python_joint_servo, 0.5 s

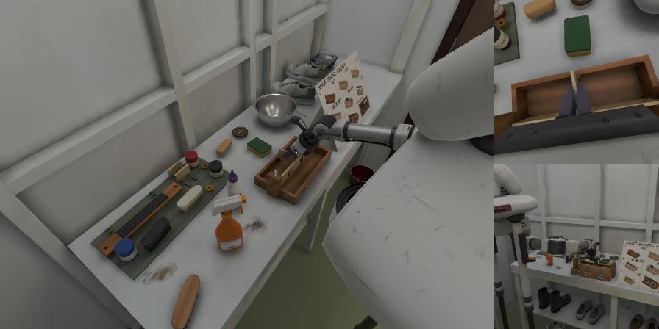R joints 103 98 -102 115 -88 41 1, 667 -297 71, 56 11 -82, 19 -98 0, 5. Torso joints 682. Base. Camera 182 338 795, 53 -47 -70, -68 -73 -3
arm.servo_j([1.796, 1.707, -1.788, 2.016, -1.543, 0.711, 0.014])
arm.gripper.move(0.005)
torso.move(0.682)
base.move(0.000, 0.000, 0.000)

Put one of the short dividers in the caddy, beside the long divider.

arm.servo_j([1.790, 1.692, -1.813, 2.012, -1.573, 0.694, 0.023])
arm.gripper.move(0.000)
